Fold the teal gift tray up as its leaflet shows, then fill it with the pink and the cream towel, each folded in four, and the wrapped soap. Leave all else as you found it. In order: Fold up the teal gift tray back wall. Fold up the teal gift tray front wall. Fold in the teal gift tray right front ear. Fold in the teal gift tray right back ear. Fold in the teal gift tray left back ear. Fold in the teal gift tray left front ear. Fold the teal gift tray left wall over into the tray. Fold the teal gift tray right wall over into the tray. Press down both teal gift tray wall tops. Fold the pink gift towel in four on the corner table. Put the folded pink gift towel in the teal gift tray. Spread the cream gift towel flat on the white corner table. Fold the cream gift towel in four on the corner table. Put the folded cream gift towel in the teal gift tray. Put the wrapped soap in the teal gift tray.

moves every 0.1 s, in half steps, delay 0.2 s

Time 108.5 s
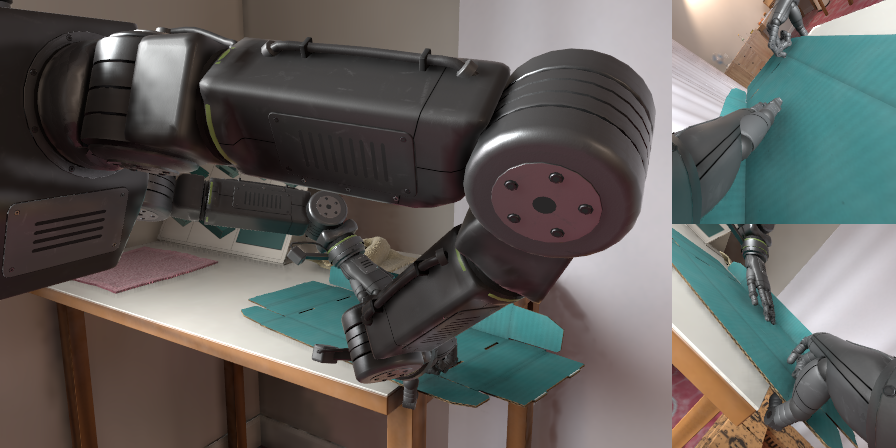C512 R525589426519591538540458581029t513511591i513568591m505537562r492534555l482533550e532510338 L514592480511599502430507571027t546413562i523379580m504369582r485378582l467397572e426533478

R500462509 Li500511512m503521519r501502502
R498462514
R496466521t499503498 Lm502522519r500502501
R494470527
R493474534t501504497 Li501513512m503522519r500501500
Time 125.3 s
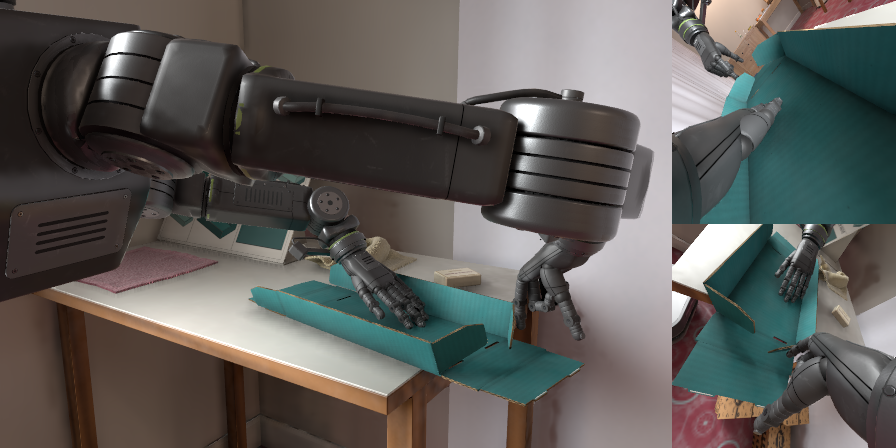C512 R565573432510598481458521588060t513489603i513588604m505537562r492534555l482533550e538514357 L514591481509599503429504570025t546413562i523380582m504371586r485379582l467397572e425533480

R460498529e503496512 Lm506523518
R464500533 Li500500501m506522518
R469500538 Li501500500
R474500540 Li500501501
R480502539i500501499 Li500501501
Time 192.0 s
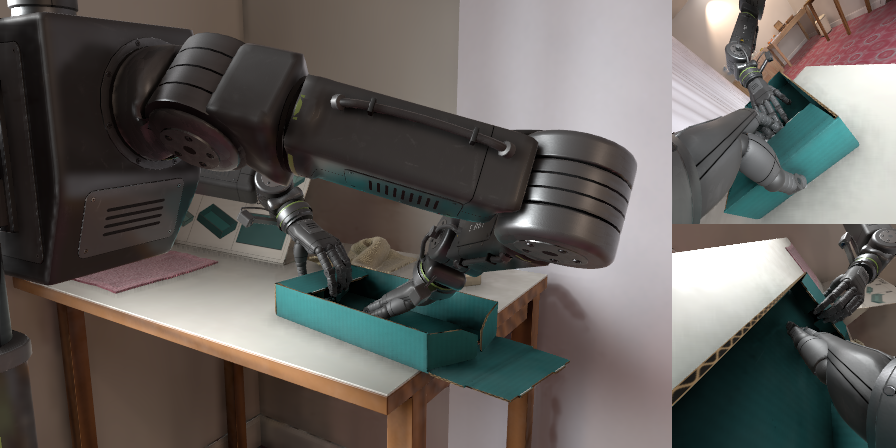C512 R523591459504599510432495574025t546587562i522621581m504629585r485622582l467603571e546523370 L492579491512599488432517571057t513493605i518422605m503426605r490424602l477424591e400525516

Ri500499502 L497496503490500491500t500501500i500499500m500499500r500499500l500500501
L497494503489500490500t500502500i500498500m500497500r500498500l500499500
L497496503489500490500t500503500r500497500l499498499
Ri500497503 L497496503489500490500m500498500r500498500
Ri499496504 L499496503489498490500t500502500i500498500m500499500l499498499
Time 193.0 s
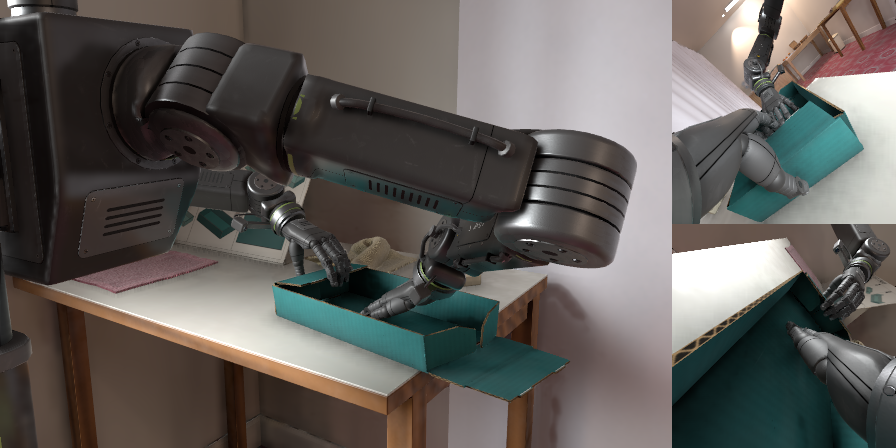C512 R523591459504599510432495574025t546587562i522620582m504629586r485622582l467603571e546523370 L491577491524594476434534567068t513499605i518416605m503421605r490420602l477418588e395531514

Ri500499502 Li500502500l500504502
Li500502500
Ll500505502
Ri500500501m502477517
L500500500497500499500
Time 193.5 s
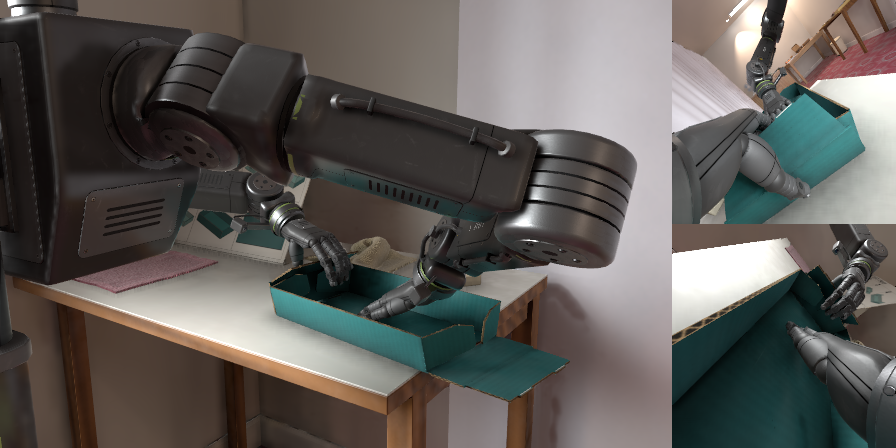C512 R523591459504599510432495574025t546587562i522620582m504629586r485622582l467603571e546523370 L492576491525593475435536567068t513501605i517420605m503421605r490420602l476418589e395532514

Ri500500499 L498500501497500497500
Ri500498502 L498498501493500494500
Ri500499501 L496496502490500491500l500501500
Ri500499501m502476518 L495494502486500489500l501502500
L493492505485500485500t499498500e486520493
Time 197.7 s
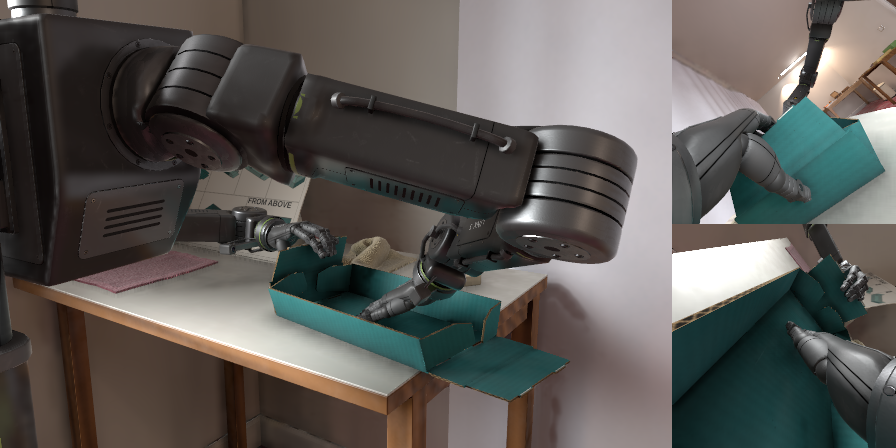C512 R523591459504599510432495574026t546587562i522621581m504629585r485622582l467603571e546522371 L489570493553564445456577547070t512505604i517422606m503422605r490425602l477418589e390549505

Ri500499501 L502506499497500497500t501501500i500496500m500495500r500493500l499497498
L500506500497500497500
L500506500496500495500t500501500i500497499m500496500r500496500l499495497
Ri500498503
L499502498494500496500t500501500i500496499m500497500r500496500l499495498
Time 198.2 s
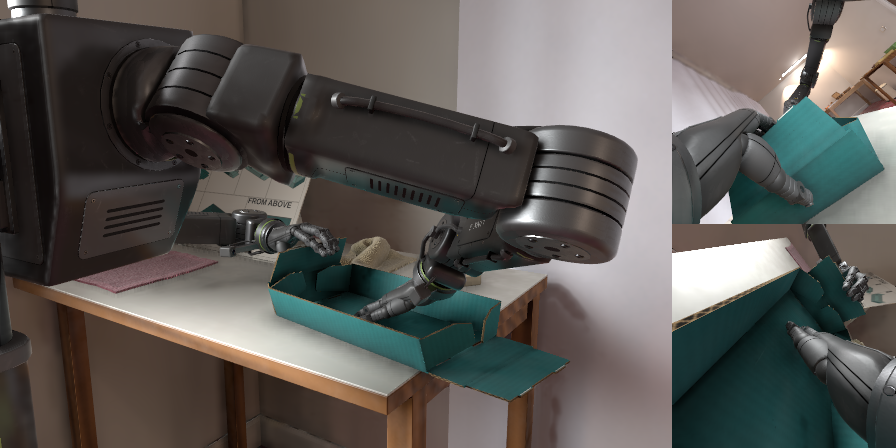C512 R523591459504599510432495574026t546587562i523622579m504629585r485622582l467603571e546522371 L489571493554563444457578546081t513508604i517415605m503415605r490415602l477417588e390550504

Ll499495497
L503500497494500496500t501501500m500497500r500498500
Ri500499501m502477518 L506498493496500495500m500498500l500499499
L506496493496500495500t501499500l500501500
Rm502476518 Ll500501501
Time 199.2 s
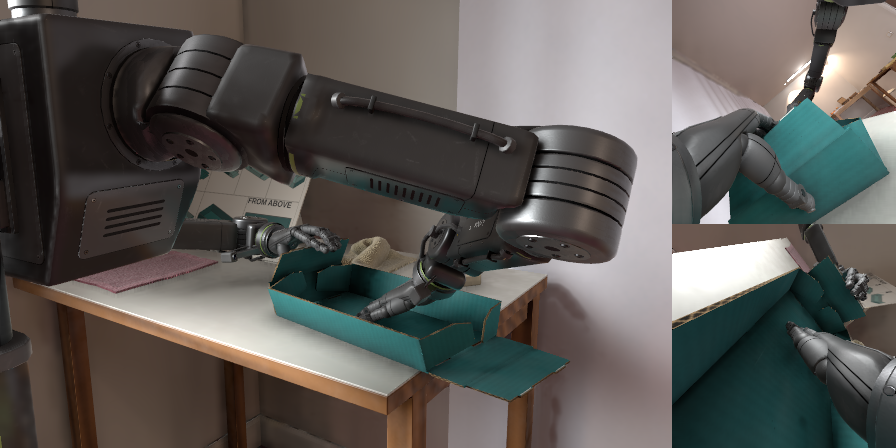C512 R523591459504599510432495573025t546587562i522621581m504629586r485622582l467603571e546522371 L490570492557558442460581542081t513513602i518411604m503410605r489410602l477414586e391552503

Lt501495501
Lt501495501
Lt500496501
Lt500497500
hold
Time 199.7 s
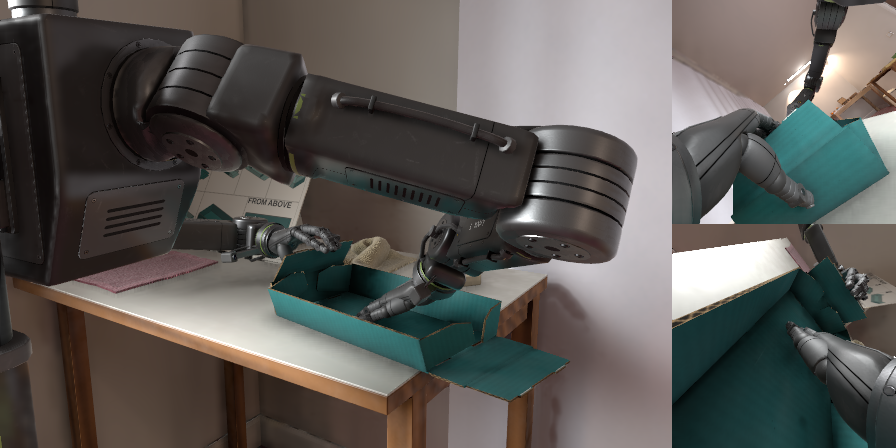C512 R523591459504599510432495573025t546587562i522621581m504629586r485622582l467603571e546522371 L490570492557558442460581542081t513510603i518411604m503410605r489410602l476412586e391552502

hold
Lt500497501
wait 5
Rm502478519
hold
hold
Ri500499502m502475519
Rm502474520
Ri500499501m502475519
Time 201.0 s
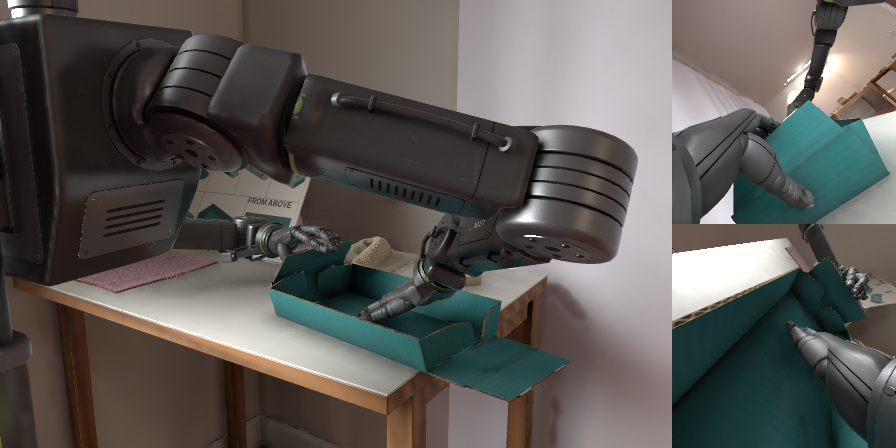C512 R523591459504599510432495574025t546587562i522621581m504629586r485622582l467603571e546522370 L490570492557558442460581542081t513510603i518411604m503410605r489410602l476412586e391552503

Rm502476518
Ri500499501
Ri501500500m502479517
Ri501500499m502479516
hold
Ri500500499
Ri500500498
Ri500500498
Ri501500498
Ri501501497m502479516
Ri501501496
Ri501502496 Lt500495501i500501501m500502500r500502500l500501501
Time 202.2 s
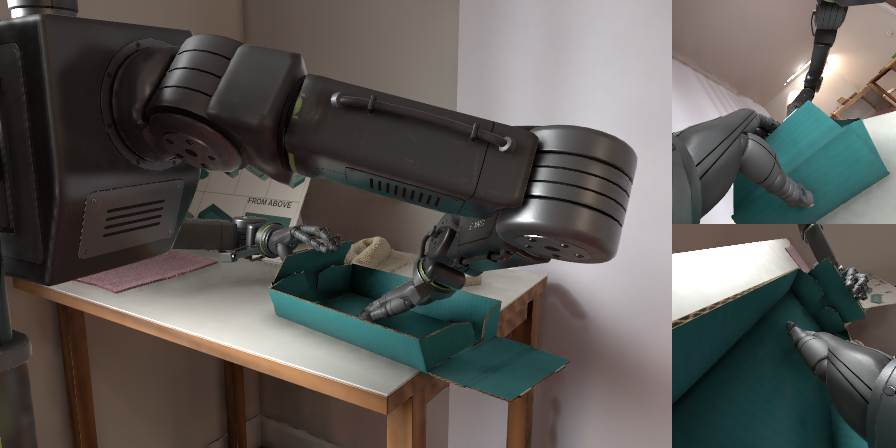C512 R523591459504599510432495573024t546587562i522620582m504628586r485622582l467603571e546522371 L490570492557558442460581542081t513509603i518411604m503410605r489410602l476412586e391552503

Ri501503494m502479517 Lt500496500i500501500m500501500r500501500l500501500
Ri500500499 L500498500t499494501i500502501m500503500r500503500l500502501
Ri499498503m502478518 L496498502497500499500r500502500
Ri499497505 L495496504t499493503i500504501m500504500r500504500l500502502
L493496505497500497500t499492503l500503502
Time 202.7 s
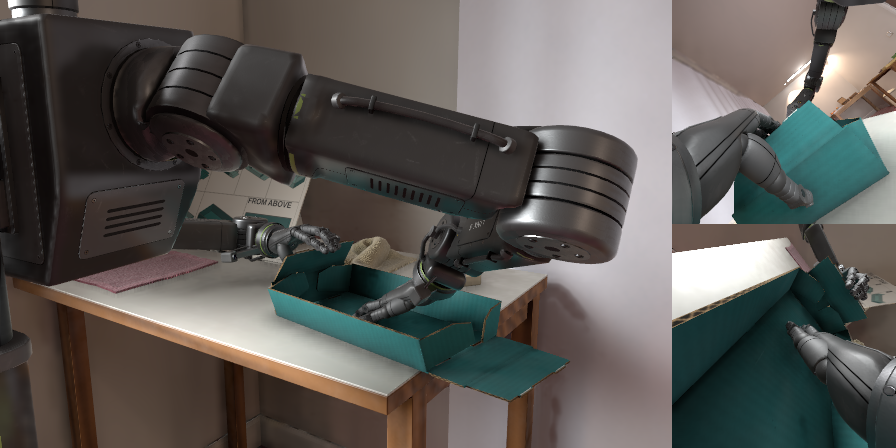C512 R523591459504599510432495574026t546587562i523622578m504629585r485622582l467603571e546522371 L490570492557558442460581542081t513509603i518413605m503413605r490413602l476414586e391552503

Ri500500501 L494496507t500493502i500501500r500501500l500499500
Ri500499501 L492496506498500496500t500496501r500505500l500502501
Ri500499501 L492496506498500496500t500492502i500503501m500502501l500504502
L492498506t500492501m500502500
L492498506497500497500
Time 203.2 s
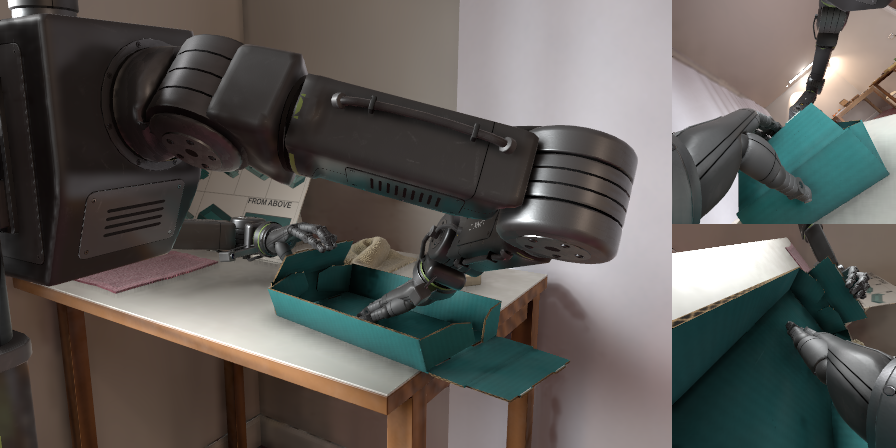C512 R523591459504599510432496574025t546587562i523621581m504629585r485622582l467603571e546522371 L489570494558556441461583540076t512505605i517416605m503416605r490418602l477417588e390552502

L493498505
Rm502478519 L495498504i500502500r500501500
Ri500499502m502477519 Lm500501500
L500498500501500502500t501496500r500501500l500501500
L502498499503500503500t500495500i500501500r500501500
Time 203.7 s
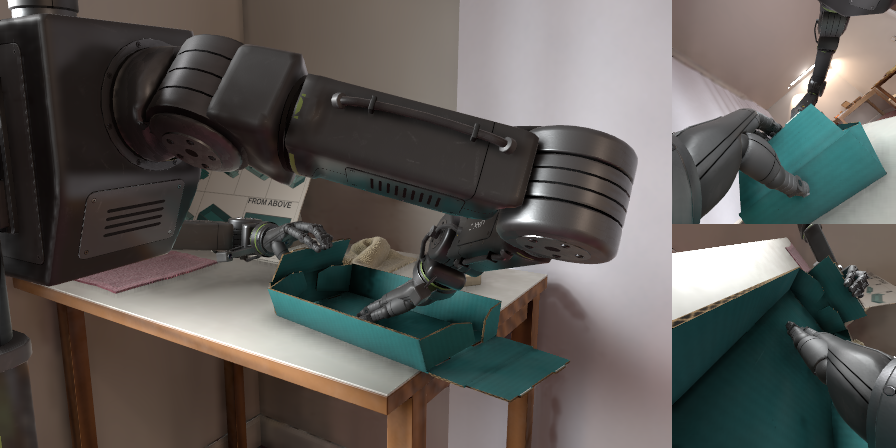C512 R523591459504599510432495574025t546587562i523621581m504629585r485622582l467603571e546522371 L488569495558555440462584539068t512500605i517420606m503418605r490421602l477420590e390552502

Ri500499501 L501498497507500506500m500501500
L503500497508500508500i500501500r500502500l500501501
Rm502478518 L503500497511500510500t500495500i500501500m500502500
Ri499500500 L505502496512500512500i500502500l500502501
Ri500499500 L505502496515500513500r500501500l500499500
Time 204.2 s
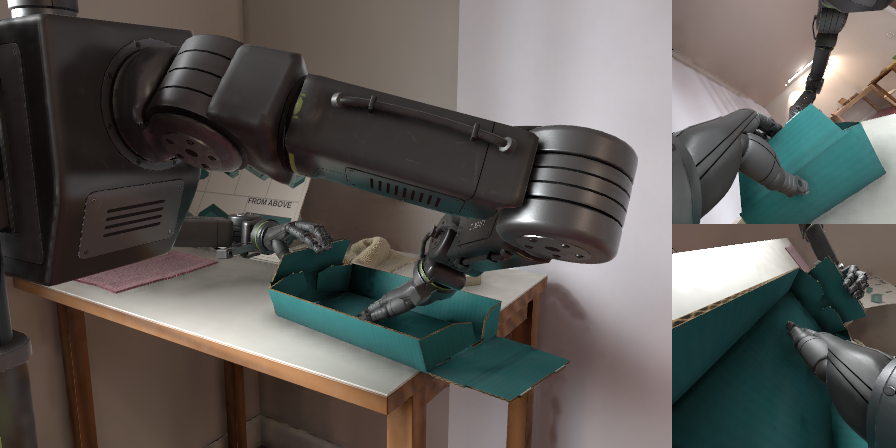C512 R523591459504599510432495574025t546587562i523621581m504629585r485622582l467603571e546522371 L488569495557558441460582541066t512498605i517421606m503419605r490422602l477421590e389551503

L506504493515500515500t500495500i500502500m500502500r500502500l499500500
Ri500499501m503479517 L506504493516500517500l500501500e499472518
Ri500498502 L506504493516500517500t500495500i500503500r500502500l500502501
L505506496516500517500t500495500m500502500r500502500l499502501
Rm502478517 L505506496516500517500t501494500i500503500
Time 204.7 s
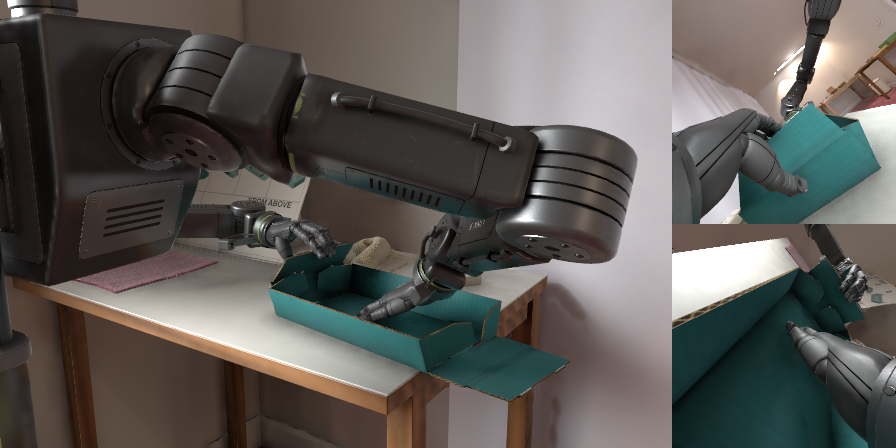C512 R523591459504599510432495574025t546587562i522621581m504629585r485622582l467603571e546522371 L489570494551568447453573549062t512497605i517422606m503422605r490424602l477421590e389548506

Ri500500501 L507508495516500517500t501493500i500504500m500502500r500502500
L506508493516500517500t501491500i500505500m500502500r500502500
L506508493515500515500t501492500m500502500
L506510493515500515500t500497500i500501500m500501500r500501500l499500500
Ri500499501 L506510493515500515500t500499500i500500501l500501500
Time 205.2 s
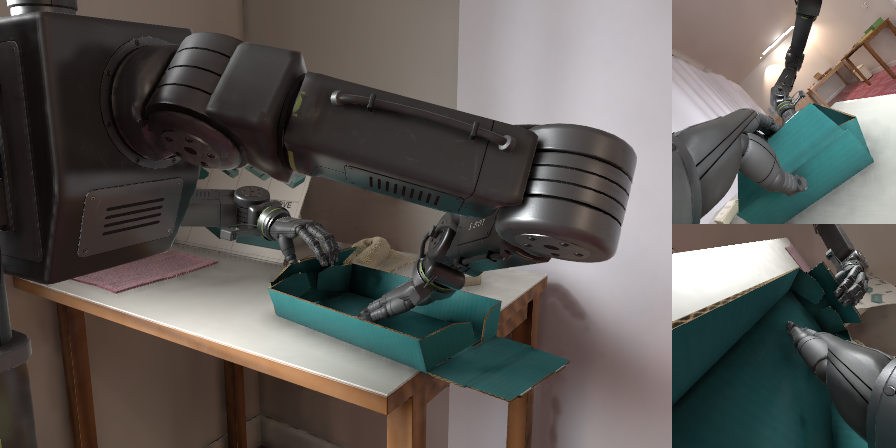C512 R523591459504599510432495574025t546587562i522621581m504629585r485622582l467603571e546522371 L489571493542580457444560558058t513495605i517425606m503425605r490426602l478422591e389543509

L506512493516500517500i500501500m500499500
L505510496516500517500m499500500
L505510496516500517500t500499500i500497499m500501500r500499500l498500500
L505510496516500517500t500492500i500499500m500502500r500501500e515470513
L505512496516500517500t501485500i500504501m501504500l498501501e516470512
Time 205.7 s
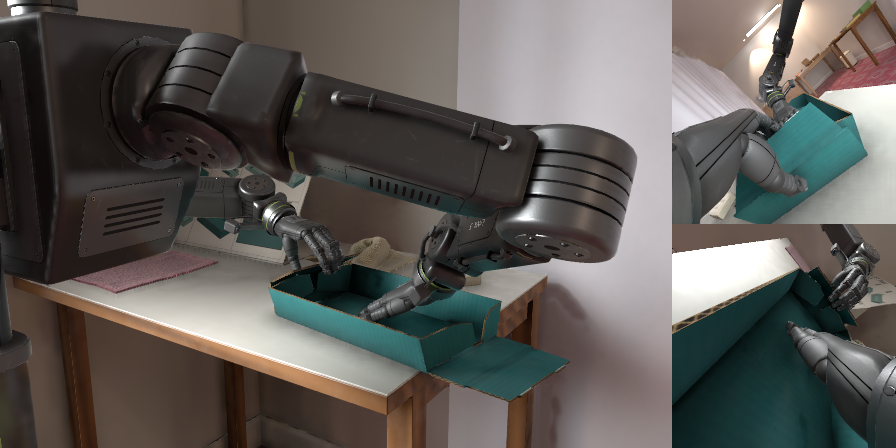C512 R523591459504599510432495574025t546587562i522621581m504629585r485622582l467603571e546522371 L490573492532589467439546564059t513496605i517424606m503425605r490427602l479423591e391538511

Rm503478518 L503512497516500517500t501480498i500509501m500505499e516470512
L503512497516500517500
L503512497516500517500i500510500m500504500r500504500l499502501
L505514496514500516500t501488499i500507500m500501500l499501500
L503514497513498514500t500493499i500504500r500502500
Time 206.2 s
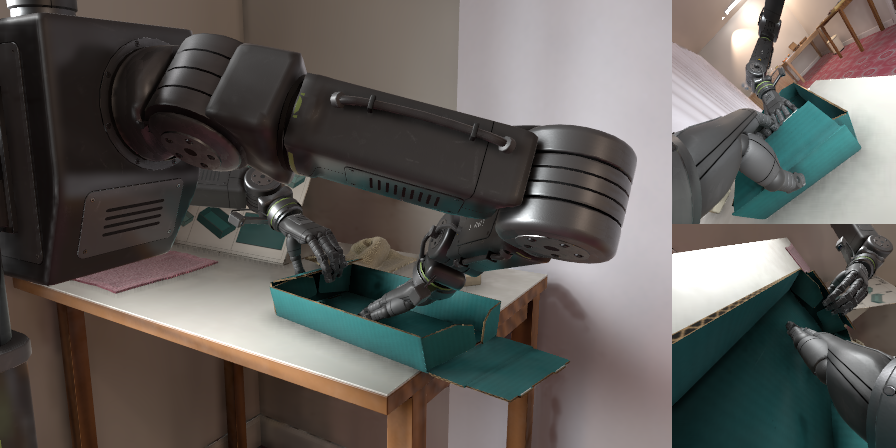C512 R523591459504599510432495574025t546587562i522621581m504629585r485622582l467603571e546522371 L490575492522595478434532569051t513491605i517423606m503430604r490427602l478421590e394532514

L503514497510500513500t500497500i500501500m500499500r500499500l499500500
L501512497509500511500t500501500i500498500r500498500l499499500
L501510497t500500501
L499506498504500505500t500499500
L500504500t500499500
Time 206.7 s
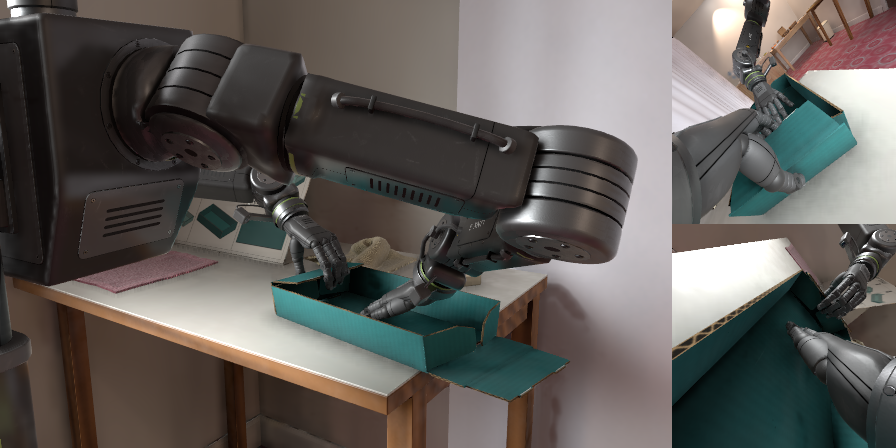C512 R523591459504599510432495574025t546587562i522621581m504629585r485622582l467603571e546522371 L490577492514598486432520571052t512492604i517423605m503431605r490428602l479420590e397528515

L500502500
Lt500499500l500502501
hold
Rm502477518 Li500501501l499503501
Ri500498501 Lt500498500
Li500501500l499503501
L500502500501500502500i500498500r499501500l498507502
Ri500498502 L500502500502498504500t501492499i500502500m500502500r499503500l498506502
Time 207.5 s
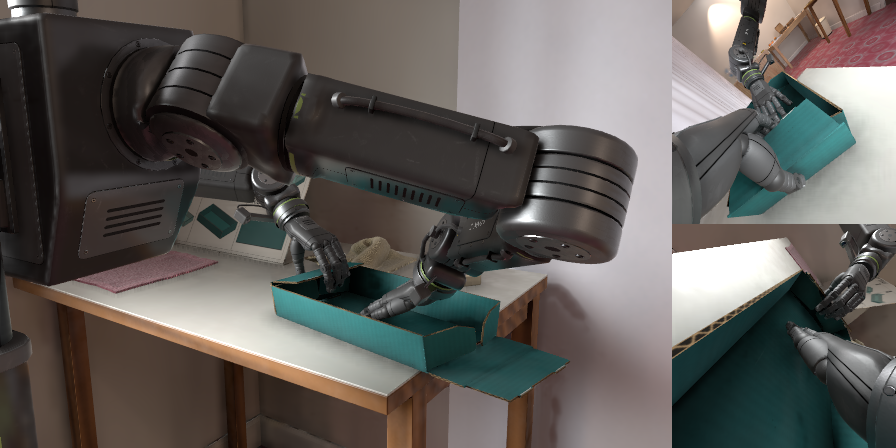C512 R523591459504599510432495574025t546587562i522621581m504629585r485622582l467603571e546522371 L490577492513598488432518571053t512492605i517423606m503431605r490427602l479420590e398527515

Ri500499501 L500502500502498505500t501484499i500506501m500504500
L502504499505498507500t502476496i500511500m500506499l499505502
L502504499506498508500t502478496i500508500
L504506498509498509500t501483498i500504500m500501500r500501500l498505502
L504506498507498510500t501489499i500498500m500498501l498504502
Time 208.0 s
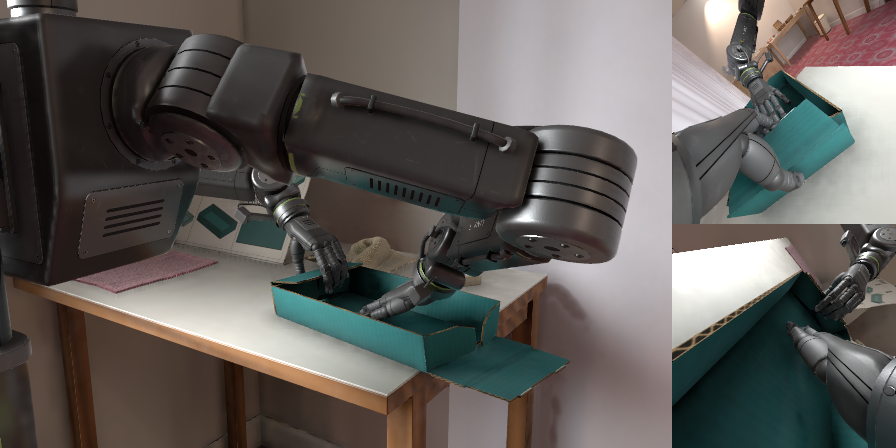C512 R523591459504599510432495574024t546587562i522620581m504629586r485622582l467603571e546522371 L490577492511599489431515571047t512490605i518425606m503435604r489430602l478422590e398527515

L504506498507498510500t500494499i500499500m500499500l499502501
Ri500500501 L504508498507498510500t500499500i500501500m500501500r500499500l500501500
L502510499508498512500t500499500m500501499r499500500l500501500
Ri500499502 L502512499509500511500t500499500r499500500
Ri501499501 L502510499509500509500t500499500i500502500m500495501r500501500l498501500
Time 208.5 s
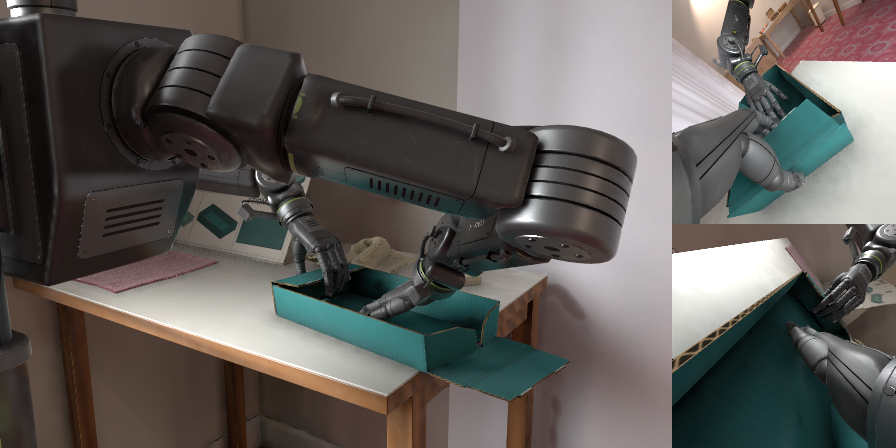C512 R523591459504599510432495574025t546587562i522620581m504629586r485622582l467603571e546522371 L491578492506600495430507571047t512490604i518426606m503436604r490430602l479420590e401524515

Ri501500501 L500512500509500509500i500503500
L500514500509498509500t500499500m500497501r500501500e519486498
Rm503478518 L500514500509498511500i500503499
L500514500507498510500i500503499m500501500r500502500
Ri500499500 L499514503507498510500t500496500i500501500r500504500l498501501
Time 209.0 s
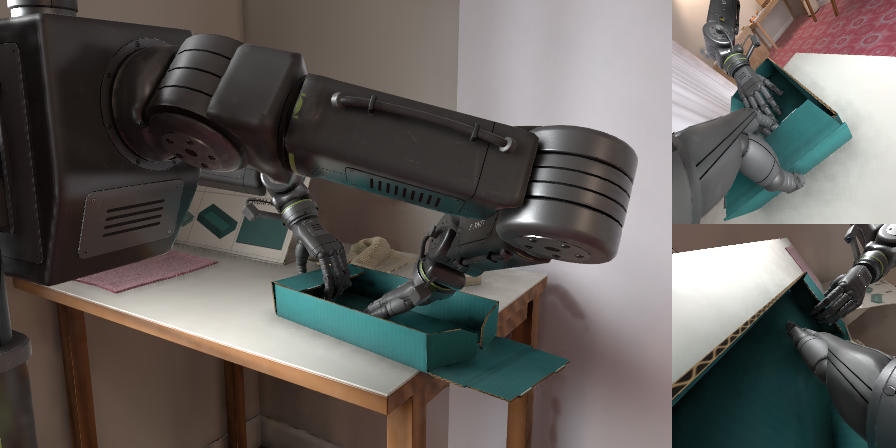C512 R523591459504599510432495574025t546587562i523621581m504629586r485622582l467603571e546522371 L491579492500600501430499572048t512491604i518429606m503432605r490431602l479422590e404522515

Ri500499500 L499514503506498508500t501483498i500506500m500504499r500504500l498502501
Ri500500499 L499512503t502470494i500512499m500507499
Ri500499501 L501510502502500505500t503467491i500515497m500508498l497502501
Lt502477495i500507499m500503499l497502501
Ri500500501m503477518 Lt501486498i500500501m500498500l497502501
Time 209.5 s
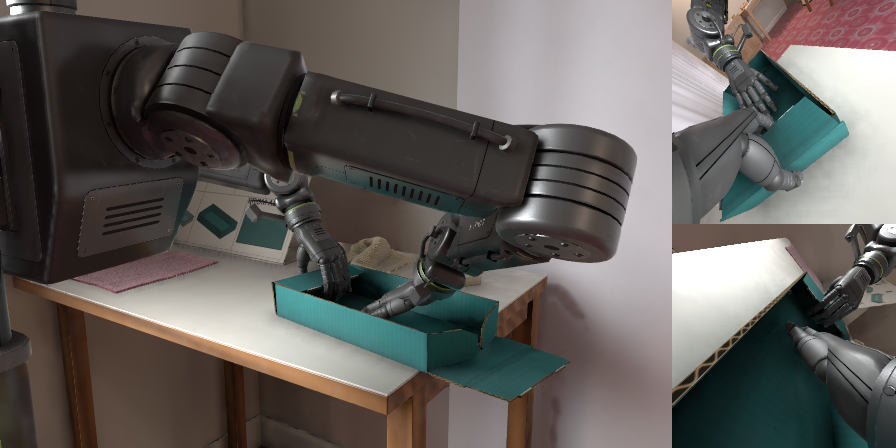C512 R523591459504599510433496574025t546587562i523621580m504629585r485622582l467603571e546522371 L490581492495600507431491571038t512487604i518436605m503436604r490435602l479419589e407520515

Lt501492499i500496501m500495501l497502501
Lt500495500i500497501
Ri499500500 Lt500498500m500497501
Lt500499500i500499500m500498501l498501501
Lt500499501i500499500m500498501
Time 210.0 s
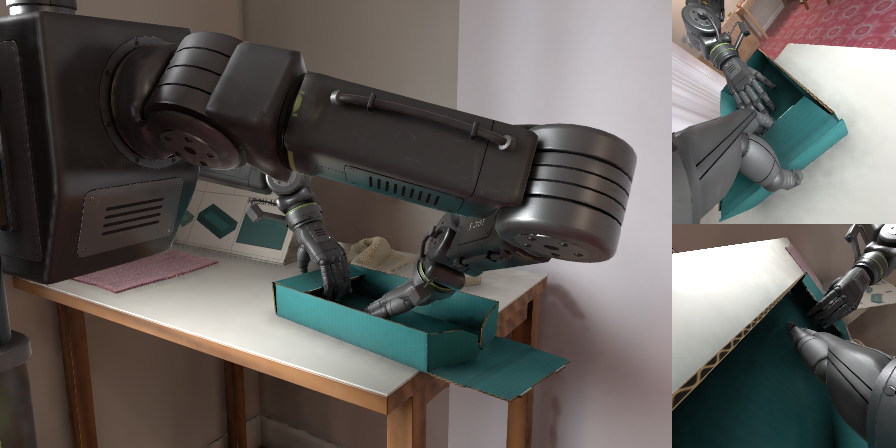C512 R523591459504599510433495574025t546587562i523621581m504629586r485622582l467603571e546522371 L490581492494599508431490572040t513487604i518433605m503436604r490435602l479418589e408520515

Lt500500501i500498500
Ri500499501 Lt500498500i499500500l498500500
L498506501t500493500i500503500m500501500
L500506500498498501500t500487498i500507499m500503499
L500508500t501485498i500508499l498500500
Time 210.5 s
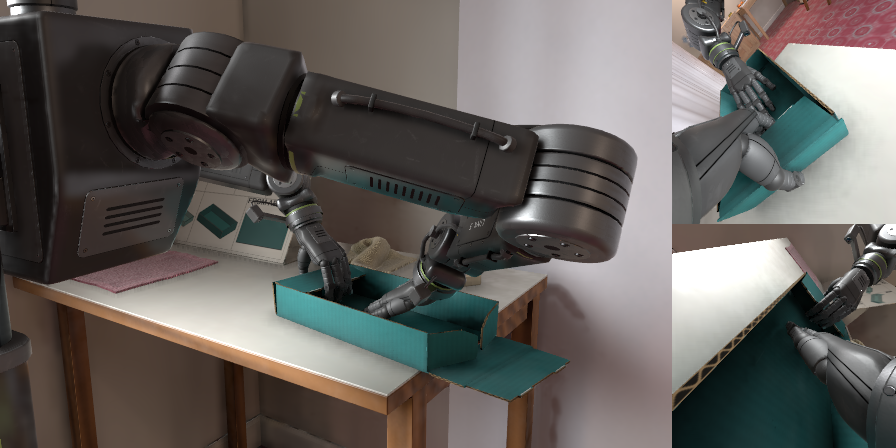C512 R523591459504599510432495574025t546587562i522621581m504629585r485622582l467603571e546522371 L491582492494599508431490572045t512489605i518431605m503433605r490435602l479418589e408520515

Lt501490499i500504500l498499500
L502508499t500495499i500500501m500499500l499498499
L502510499497500499500t500498500i500498501m500498501
Ri501499501 Lt500499500i500498500l499502501
L500510500t500499500m500498500l498502501
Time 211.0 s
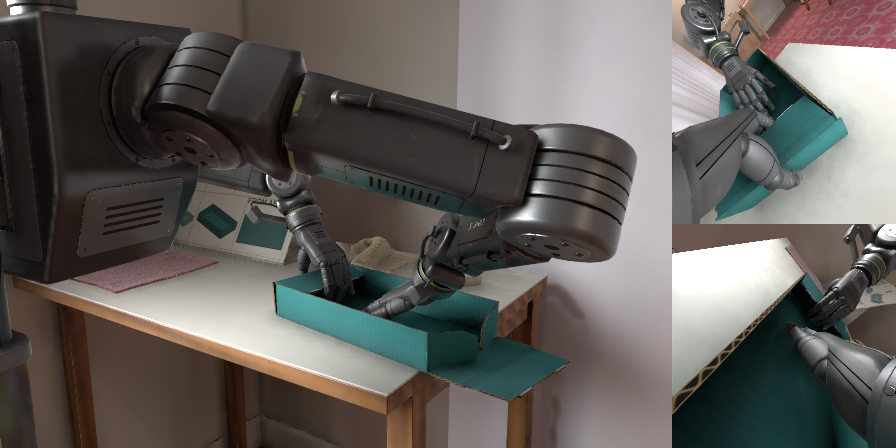C512 R523591459504599510432495574025t546587562i522621581m504629586r485622582l467603571e546521371 L491582492494600507431490571040t512487604i517432605m503435605r490435602l479415587e408520515

Lt500499500l498502501
Lt501496500i500503500l498503502
Lt501491499i500505500m500502500l499504502
Lt501485498i500507499m500503499l499504502
Li500506500
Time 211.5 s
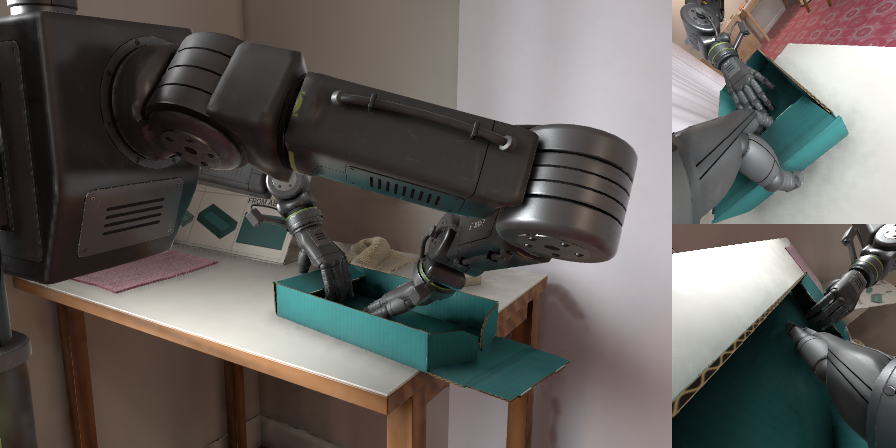C512 R523591459504599510433495574025t546587562i523621581m504629586r485622582l467603571e546521371 L491583491495600507431492572044t512489604i517431605m503433605r490436602l479417588e407521514

Ri500499501 Lt501487499i500505500m500504500r500503500l499502501
Lt501491499i500502500m500502500
Lt501494500i500501500m500500501
Lt500496500i500500501l498502501
Lt500497500i500499501m500498501l498501501
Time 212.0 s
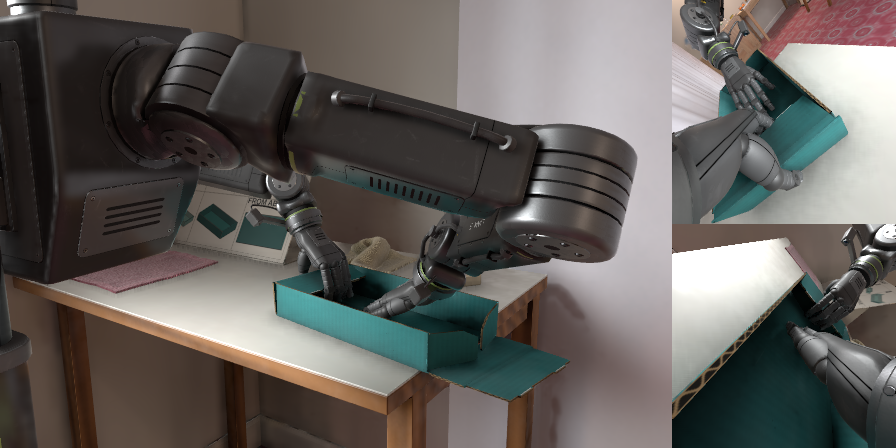C512 R523591459504599510432495574025t546587562i523620581m504629586r485622582l467603571e546521371 L491583491495600507431491572040t512488604i517434605m503437605r490438602l479417588e407521514

Lt501497500
Lt501497500i500499500
Lt501498500l498500500
hold
Li500499500m500499500l498499500
Re498514505 Lt500498500l499498499
Re494526501
Re488540497 Lm500499500l499501500
Ri499499501e485546496
Re482548495 Ll498501501
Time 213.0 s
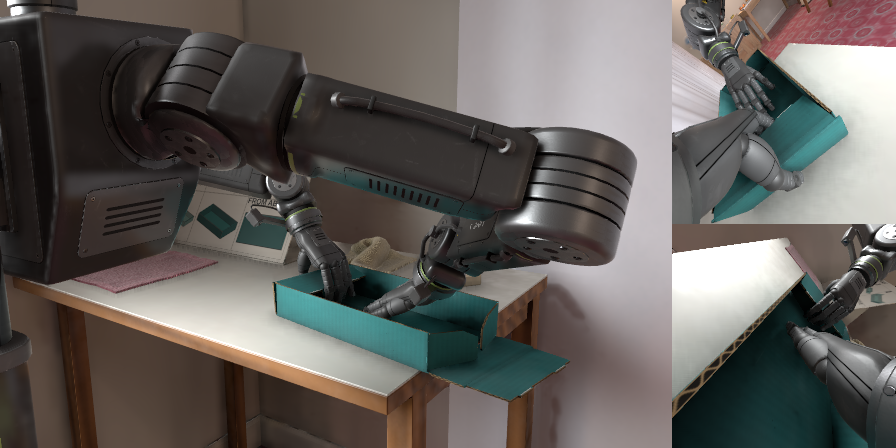C512 R523591459504599510432495574025t546587562i523620581m504629586r485622582l467603571e546523370 L491583491495600506431492572042t512488604i517433605m503436605r490438602l478415587e407521514

Re478554494 Ll498502501
Re479550496 Lt501497500
R502510495i500499501 Lt500496500i500501500m500501500l499500500
R502506495e490526502 Ll499498499
R500498496m502478517 Ll499498499
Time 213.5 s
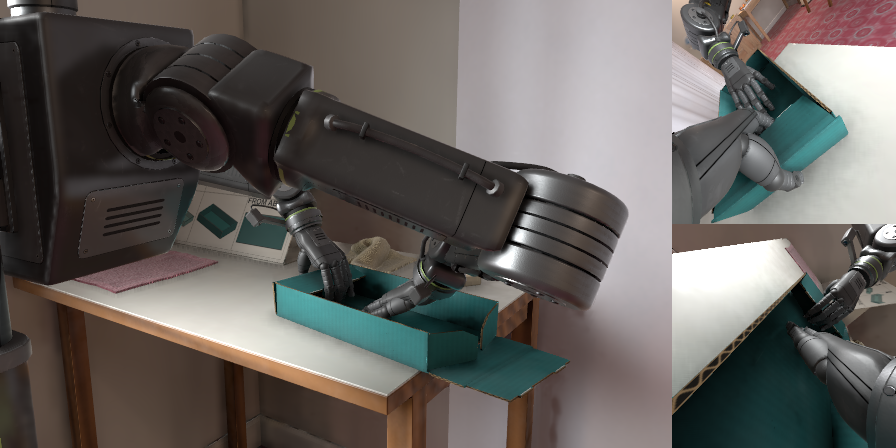C512 R523591459504599510432495573025t546587562i522620581m504629586r485622582l467603571e542531368 L491583491495600506431492572042t512489604i517433605m503435605r490439602l478416588e407521515

R500488496i500499501 Lt500497500l499498499
R502478495i500501500 Lt500498500i500500501m500499500l499498499
R503468497
R503460497
R499458498m501491506
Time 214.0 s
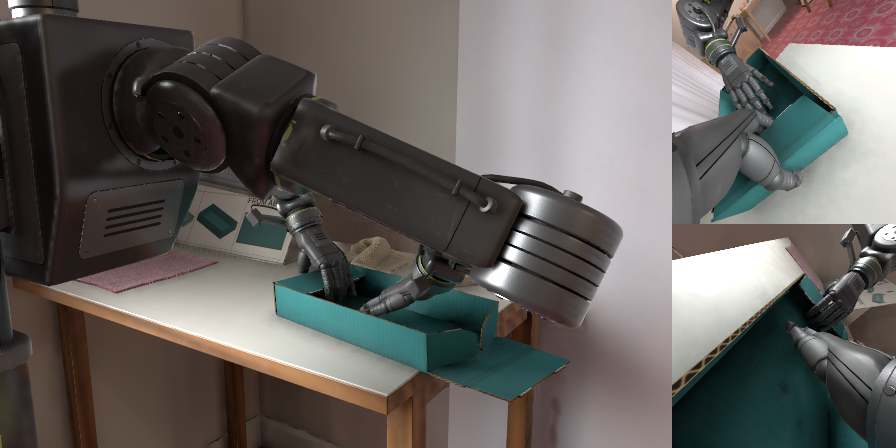C512 R523589459505600508432497574022t546587562i522620582m504623592r485622582l467603571e541533367 L491583491494600506431492572041t512488604i518432605m503435605r490439602l477413586e407521515

R499458498496502500500m500499501 Lt500497500m500501500l500501501
R494462501495504504500m499515489 Lt500496500i499500500
R488466499493506510500m498518486 Ll501502501
R476468500490508513500m498514487
R462470497488510516500m499507493 Lt500497500l500501501
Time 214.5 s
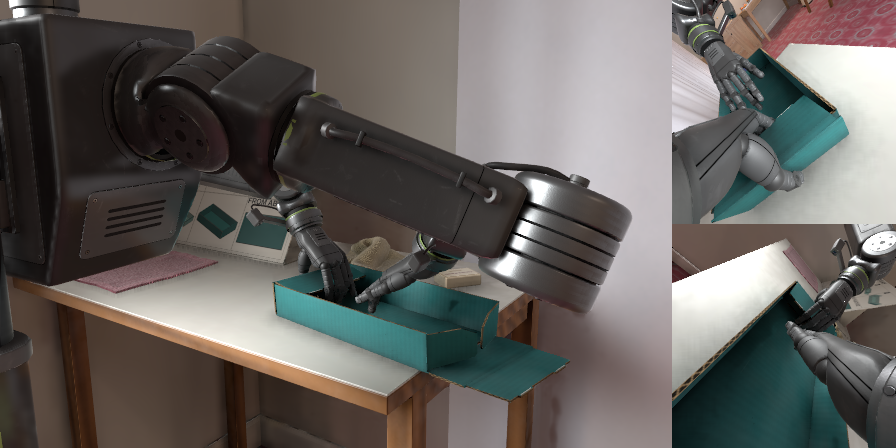C512 R523581458506600505433500574018t546587562i522621582m505614599r485622582l467603571e542530367 L491583491494600506431492572042t512489604i518433605m503435605r490439602l477413586e407521515

R447472495486512517500 Ll499501501
R438474494486512517500 Li500499500
R430476494486512517500
R423478495487512519500
R421480495487512519500
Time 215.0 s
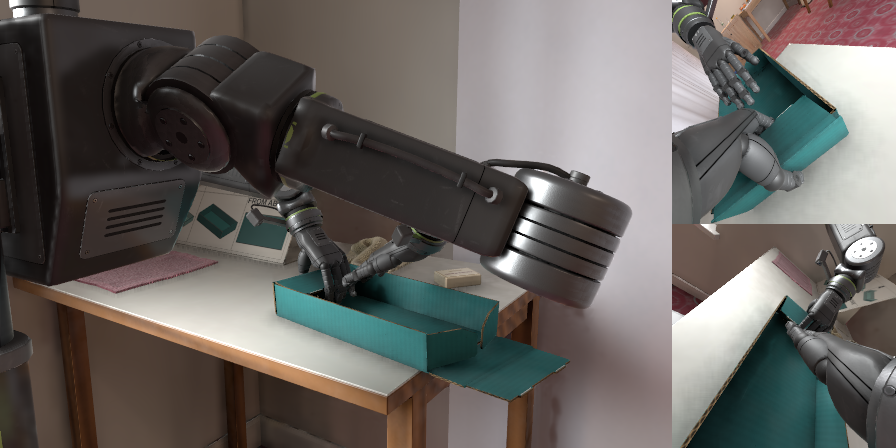C512 R516575457496600498438499579025t546587562i522621582m504629585r485622582l467603571e543530368 L491583491494600506431492572042t512489604i518433605m503436605r490439602l477414587e407521515

R424482496488512518500
R431486498488512516500
R436488500488510516500e481548522
R447492504488508516500e451598524
R459496507491506515500e422634526
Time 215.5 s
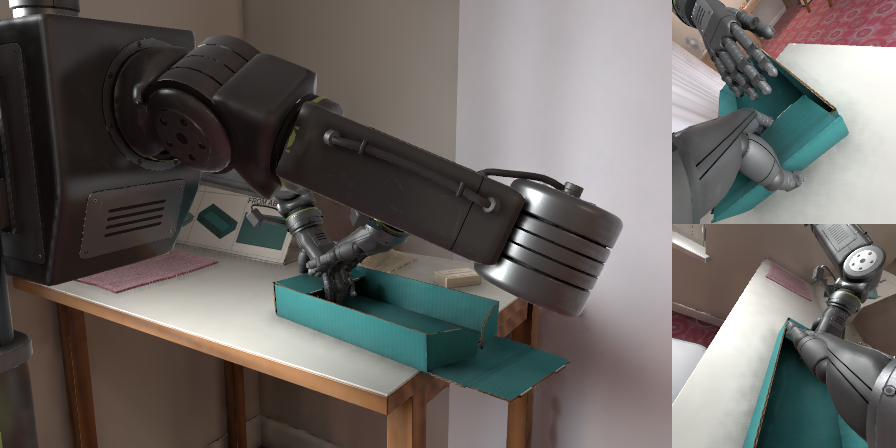C512 R501571456483598490445499584025t546587562i522621582m504629585r485622582l467603571e542532371 L491583491494600506431492572042t512489604i518433605m503436605r490439602l477414587e407521515

R475504507493508510500e414630523
R483514505496506506500e437586517
R487520506e469540509
R490526507e492510506
R492526508e502498504
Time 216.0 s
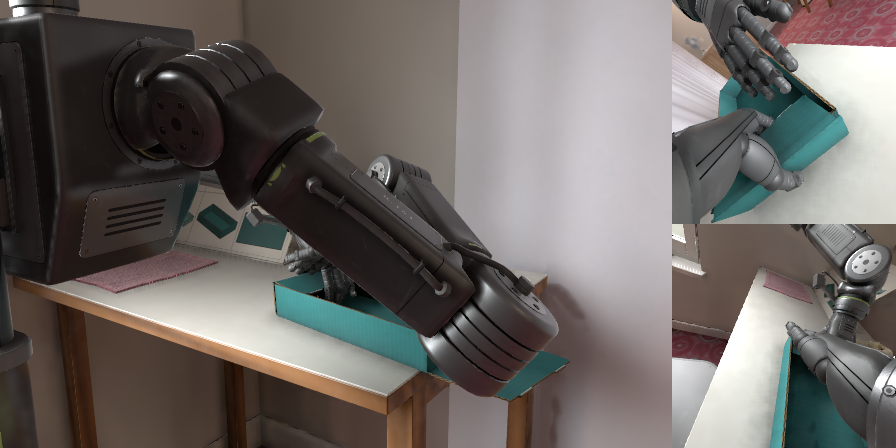C512 R493571457474595485449500586025t546587562i522621582m504629585r485622582l467603571e531553376 L491583491494600506431492572042t512489604i518433605m503436605r490439602l477414587e407521515

R494524507e505492502
R498520505e509488500
R500514504e512486501
R499510503e512488501
hold
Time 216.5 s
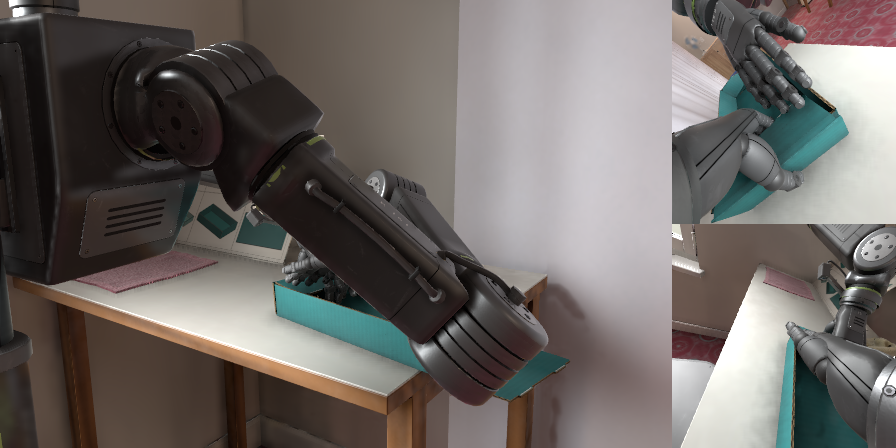C512 R491576459473595485450500586025t546587562i522621582m504629585r485622582l467603571e530553376 L491583491494600506431492572042t512489604i518433605m503436605r490439602l477414587e407521515

Rr500499501
hold
hold
Rr499500500
R499504498m499499501r499501499e505492502 Lt500498500
R499506498e507490501 Lt500499500l500501500
